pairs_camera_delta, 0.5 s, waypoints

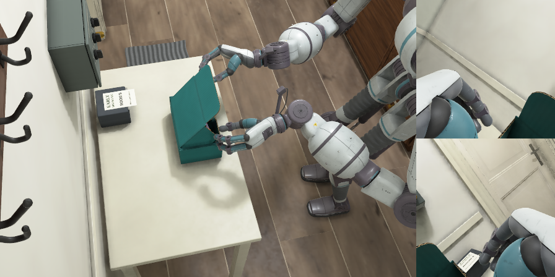R 2 -224 1509, -73 68 -6, -67 -69 26, 29, tips 21 33 153, 30 82 155, 6 82 154. L 46 -14 1386, -92 1 40, 29 -66 69, 28, tips 22 -34 153, 30 -82 154, 6 -83 155. Base. Camera 1331, 1 -53 -85

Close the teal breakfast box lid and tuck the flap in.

R: position x=-12 y=-48 z=-20 rotation rx=+3.5 ry=-3.1 rz=-20.6 grip=-1 thumb thumb_x=+1 thumb_y=-1 thumb_z=+0 index index_x=+0 index_y=+0 index_z=+0 | L: position x=+23 y=+6 z=-24 rotation rx=-17.9 ry=+8.7 rz=+3.4 thumb thumb_x=+0 thumb_y=+0 thumb_z=+0 index index_x=+0 index_y=+0 index_z=+0 middle middle_x=+0 middle_y=+0 middle_z=+0 | base forward=+0 left=+0 turn_left=+0.0
